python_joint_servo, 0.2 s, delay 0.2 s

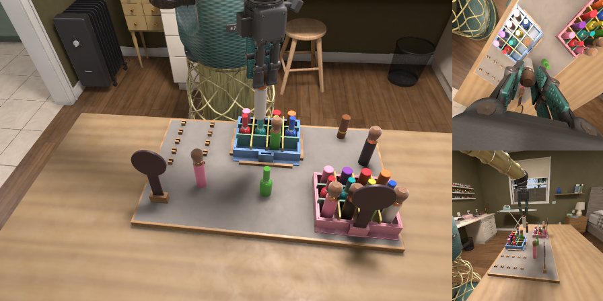R joints 132 24 62 94 -53 -81 -42, 730 -18 302, 1 -1 -100, 99 16 0, 26. Torso joints 540. Camera 1295 -151 679, -69 6 -72, 13 99 -5
arm.servo_j([2.309, 0.413, 1.074, 1.632, -0.916, -1.421, -0.734])
arm.gripper.move(0.026)
torso.move(0.540)

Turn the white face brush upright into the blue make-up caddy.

arm.servo_j([2.337, 0.286, 1.042, 1.596, -0.831, -1.356, -0.356])
arm.gripper.move(0.023)
